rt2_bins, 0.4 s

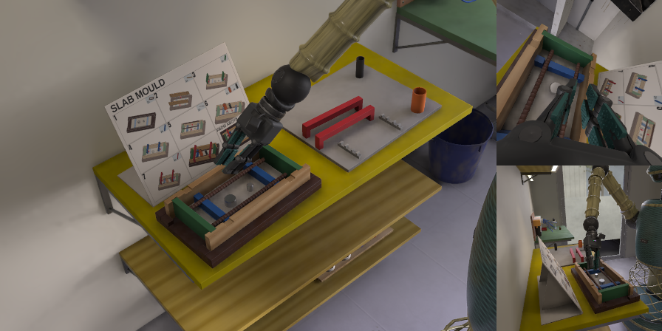R 735 164 115, 32 63 -71, 95 -17 28, 20. Base. Camera -64 958 1141, 50 -54 -68, -77 -63 -7

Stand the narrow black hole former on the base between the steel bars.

0 131 64 145 132 135 81 210 128 128 128
